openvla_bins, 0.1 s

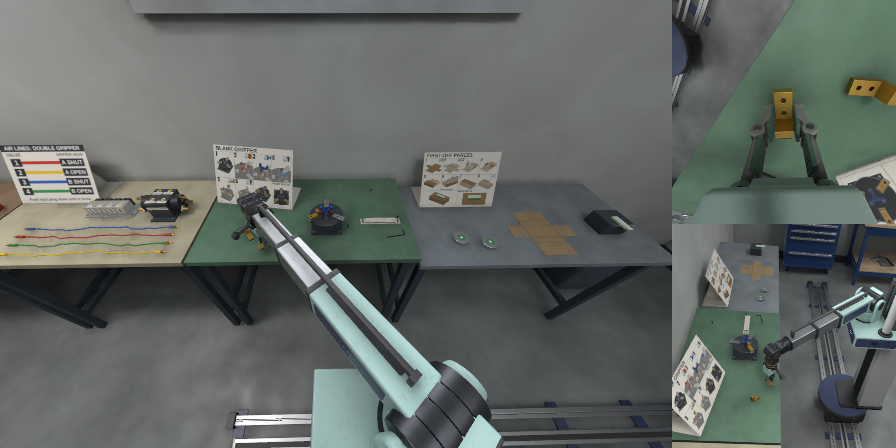R -315 83 983, 0 68 73, -69 -53 49, 22. Base. Head -1 47. Camera 821, 0 -68 -73

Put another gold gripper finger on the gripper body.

145 117 127 128 112 111 34 128 128 128 128 128
